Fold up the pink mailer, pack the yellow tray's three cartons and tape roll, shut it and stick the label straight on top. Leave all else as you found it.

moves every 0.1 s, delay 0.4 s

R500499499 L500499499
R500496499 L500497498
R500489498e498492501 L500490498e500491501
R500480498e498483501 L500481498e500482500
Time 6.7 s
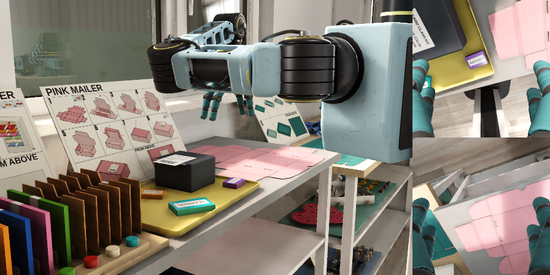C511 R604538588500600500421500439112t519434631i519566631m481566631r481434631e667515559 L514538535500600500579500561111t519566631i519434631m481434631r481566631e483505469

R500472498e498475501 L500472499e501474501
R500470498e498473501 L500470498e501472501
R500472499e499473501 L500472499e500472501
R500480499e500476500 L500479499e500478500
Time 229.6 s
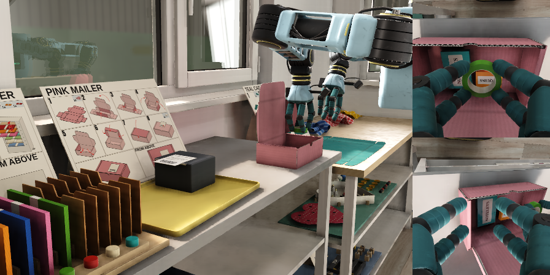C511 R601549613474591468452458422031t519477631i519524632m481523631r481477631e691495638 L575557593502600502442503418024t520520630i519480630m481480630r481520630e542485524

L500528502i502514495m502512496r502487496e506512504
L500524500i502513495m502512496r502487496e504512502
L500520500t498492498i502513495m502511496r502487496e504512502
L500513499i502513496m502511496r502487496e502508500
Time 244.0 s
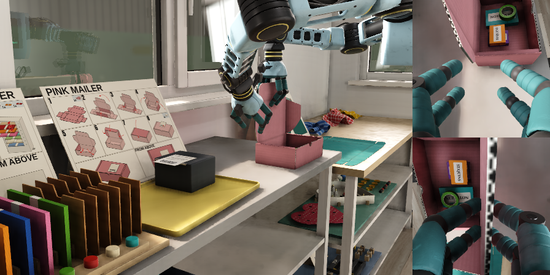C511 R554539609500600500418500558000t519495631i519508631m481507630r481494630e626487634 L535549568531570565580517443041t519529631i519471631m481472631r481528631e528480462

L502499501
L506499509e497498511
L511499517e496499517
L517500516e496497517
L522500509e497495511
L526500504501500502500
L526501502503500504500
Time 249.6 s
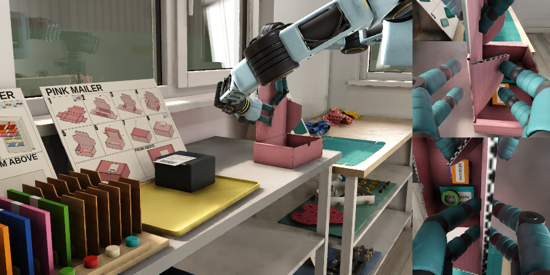C511 R554539609500600500419500558000t519495631i519508631m481507630r481494630e627487634 L543549592553538576582500443041t518528631i519471632m481471631r481529631e534502480

L503499504i500506500m500506500r500494500
L503499504i500506500m500506500r500494500
L502499504i500506500m500506500r500499500
Li500506500m500506500
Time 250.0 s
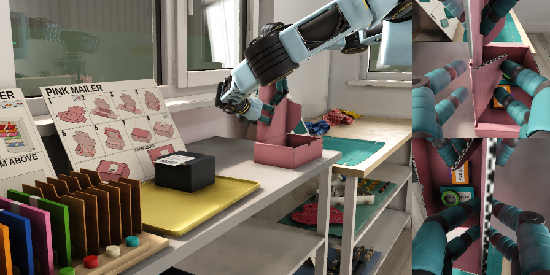C511 R554539609500600500419500558000t519495631i519508631m481507630r481494630e627487634 L544549593553538576582500443035t519529631i519478632m481478631r481522631e534502482

Li500506500m500506500
Li500506500m500506500
Li500507500m500500499
Lt500494499i500509496m500509496r500490497
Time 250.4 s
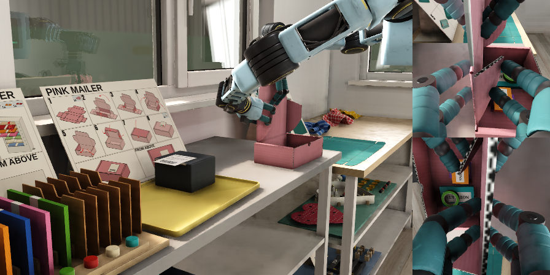C511 R554539609500600500419500558000t519495631i519508631m481507630r481494630e627487634 L544549595553538576582500443028t518529631i519485632m481485631r481517632e534502483

Lt500488497i500516491m500516492r500481493
Lt500484495i500522487m500523488r500475489
Lm500519490
Lt500495498i500516490r500481491
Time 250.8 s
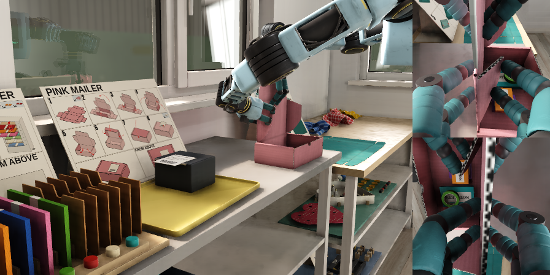C511 R554539609500600500418500558000t519495631i519508631m481507630r481494630e627487634 L544549595553538576582500443023t518529631i519490632m481489632r481519632e534502483

Lt500498500i500512494m500512494r500486494
L502499497t500499500i500504498m500504498r500495498
L501499494t500501500i500499500m500499500r500501500
L500499490t500503500i500497500m500497500r500503500
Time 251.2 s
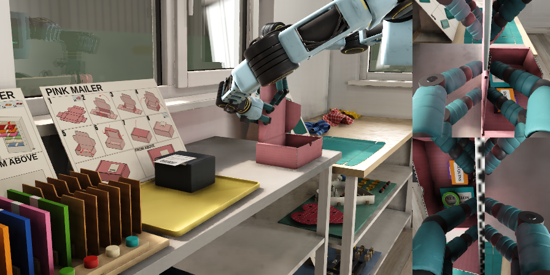C511 R554539609500600500418500557000t519494631i519507631m481507630r481494630e626487634 L544549596553538576582500443004t518516628i519496629m481496629r481513630e534502484

L498499486t500506500i500496500m500496500r500505500
L495500481t500516502i500479500m500479500r500515500
L492500477t500518502i500476499m500476500
L488500472t500517502i500479499r500509501e498495480
L487499468t500508501i500493500m500493500
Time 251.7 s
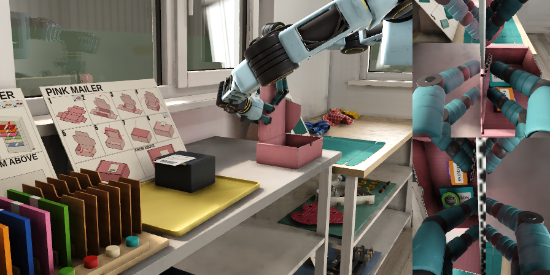C511 R554539609500600500418500557000t519494631i519507631m481507630r481494630e626487634 L544549594553538576582500443009t518518628i519492630m481492630r481515630e534502482

Ri499472482m499474483r499525484 L495499464499500504500t500499501i500501501m500500501
Ri499472482m499474483r499525484 L507499462497499507500t500492500
Rt501518490i499473482m499474483r499525484 L525498461494499513500t500490500
Ri499473482m499474483r499525484 L538498464492499517500t500493500m500501500
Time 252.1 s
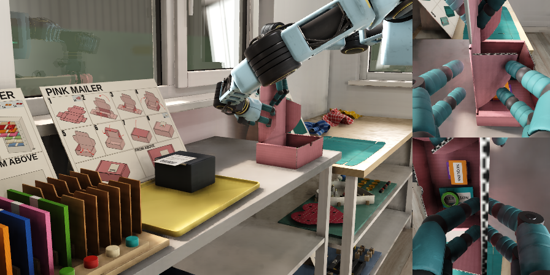C511 R554539609500600500418500558000t519494631i519507631m481507630r481494630e626487634 L542549587553538576582500443050t518537630i519470630m481471630r481528631e534502476

Rt500518491i499473483m499474484r499525485 L546501477492500518500e493469481
Ri499472483m499474484r499525485 L546505494494499516500e488470505
Ri499472482m499474483r499525484 L543510512495499513500e483473531
L539513522496499511500e484481544
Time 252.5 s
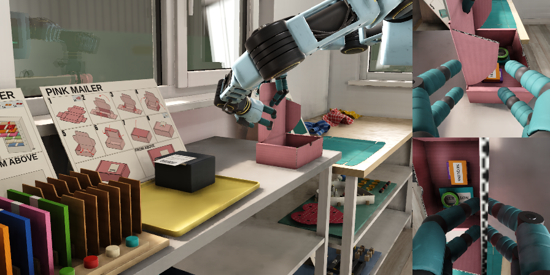C511 R554539609500600500418500558000t519494631i519507631m481507630r481494630e626487634 L542549575548544576583504444045t518532631i519471631m481470631r481529631e533497464

L530510520497500508500e490492537
L518504512
hold
hold
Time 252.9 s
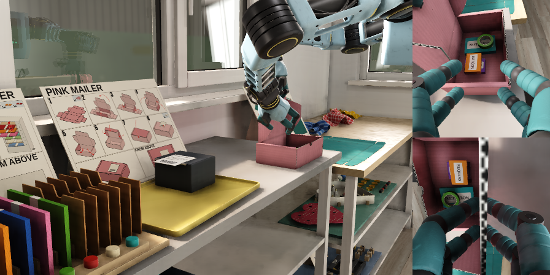C511 R554539609500600500418500558000t519494631i519507631m481507630r481494630e626487634 L557551570537559572582516445041t518529631i519471631m481471631r481529631e530486462

hold
Rt500516492i499475485m499477486r499523486 L514504507t500498500i500503500m500502500r500497500
Rt500508497i499488495m499489495r499511495 L526508514t500495500i500505500m500505500r500495500
Rt500499500i500501500m500501500r500499500 L535511520t500495500i500505500r500494500
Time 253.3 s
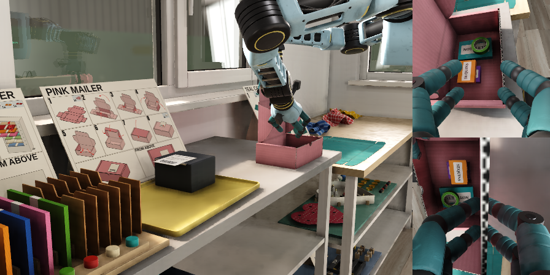C511 R554539610500600500418500558000t519494631i519507631m481507630r481494630e626487634 L564554576532563571581521445041t518529631i519471631m481471631r481529631e528485471

R501498500t500497500i500503500m500502500r500497500 L535512520t500495500i500505500m500505500r500494500
R501491500t500496500i500504500m500504500r500496500 L530513517t500496500i500504500m500505500
R501482500t500489499i500509499m500510499r500490500 L522515513500500500500t500496499i500507498m500506499r500493498
R501475500m500509500 L513517508t500499500i500502500m500502500r500499500
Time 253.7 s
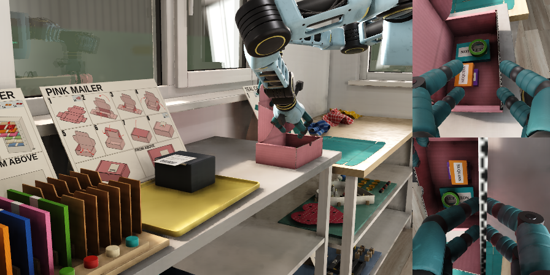C511 R554539609500600500418500558000t519494631i519507631m481507630r481494630e626487634 L568555577533563570581520444037t518527631i519473631m481472631r481527631e528488473

R500472500t500494500m500505501r500494501 L508518505r500501500
R500472500i500502500m500501500 L505519503
R500474500 L504518502
R501481500 L502512501
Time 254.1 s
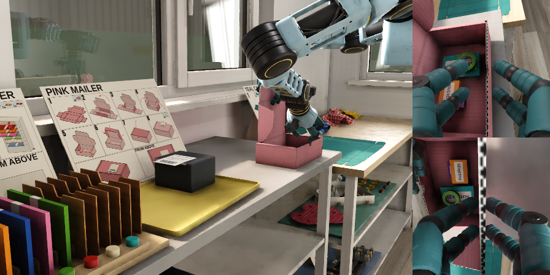C511 R554536610500600500418500558008t519488631i519512631m481512631r481489630e626486634 L578560584533563570581520444026t518521631i519479631m481478631r481520631e532499479

L501506500
hold
hold
hold
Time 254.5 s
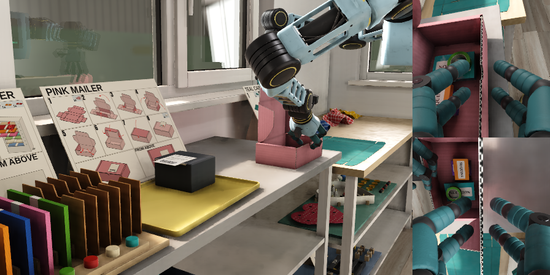C511 R554527610500600500418500558019t519482631i519518631m481517631r481483631e625483635 L580566586533563570580520444026t518521631i519479631m481479631r481521631e535503481

Rt500506500i500496501m500496501r500506500 Lt500495500i500505500m500504500r500495500
hold
Rt500506500i500495500m500496500r500506500 Lt500495500i500505500m500504500r500495500
Rt500506500i500494500m500495500r500506500 Lt500495500i500505500m500504500r500495500
Rt500506500i500494500m500494500r500506500 Lt500495500i500505500m500504500r500495500
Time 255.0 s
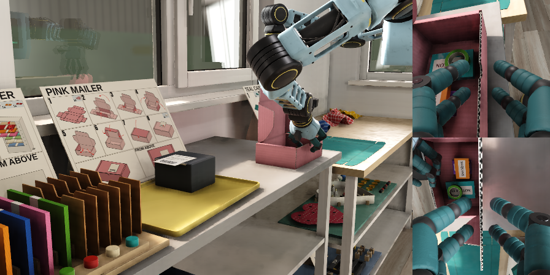C511 R554525610500600500418500558019t519482631i519517631m481517631r481483631e625482635 L580568586533563570580520444025t518521631i519479631m481479631r481521631e535504481

Rt500506500i500494500r500506500 Lt500495500i500505500m500504500r500495500
Rt500505500i500494500m500495500r500505500 Lt500495500i500505500m500504500r500495500
Rt500504498i500494498m500495498r500505498 L501500500t500495500i500505500m500504500r500495500
Rt500510494i500485492m500485492r500514492 Lt500495500i500505500m500504500r500495500
